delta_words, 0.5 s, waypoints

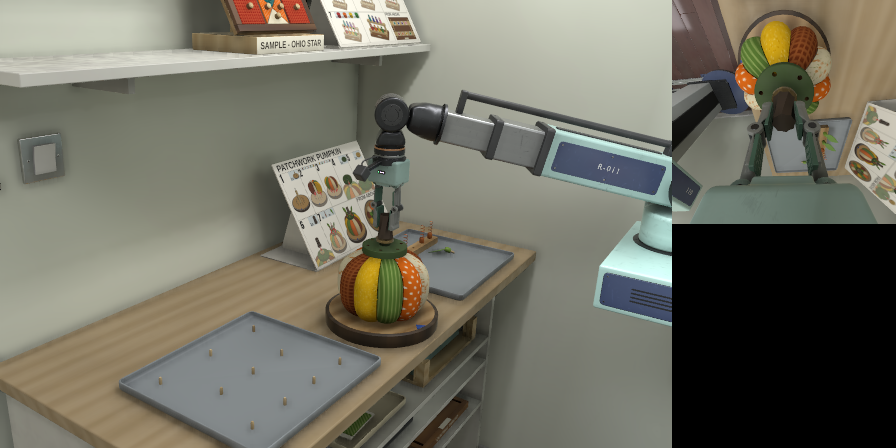R 116 427 1309, 0 100 0, -79 0 61, 26. Base. Camera 661, 1 32 95, 100 -2 0

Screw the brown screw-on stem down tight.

R left 2 cw 69 close 26 B500500500
